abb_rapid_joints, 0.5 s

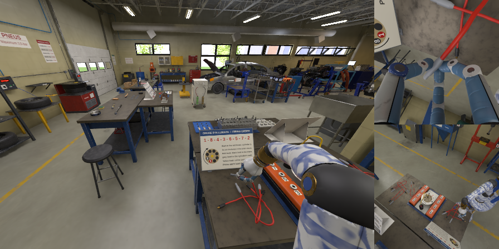R joints 17 23 9 97 22 56 157, 558 13 194, 16 36 -92, -98 -2 -17, 6, tips 0 -14 146, 7 8 144, -4 8 143. Torso joints 558. Base. Camera 29 174 752, 86 22 -46, 25 -97 0
MoveAbsJ [16.8,23.4,9.4,96.5,22.3,56.2,157.1], vmax, fine, tool0;
g_MoveTo 6.0;
Set_thumb [0.0,-13.9,145.8];
Set_index [7.0,7.9,143.6];
Set_middle [-3.9,7.5,142.8];
Set_torso [558.5];
Set_base [0.0,0.0,0.0];

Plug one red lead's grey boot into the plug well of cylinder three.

MoveAbsJ [19.8,15.3,9.3,91.5,26.9,58.7,152.4], vmax, fine, tool0;
g_MoveTo 6.6;
Set_thumb [0.0,4.2,135.8];
Set_index [-9.2,-4.0,130.6];
Set_middle [10.1,-5.5,130.7];
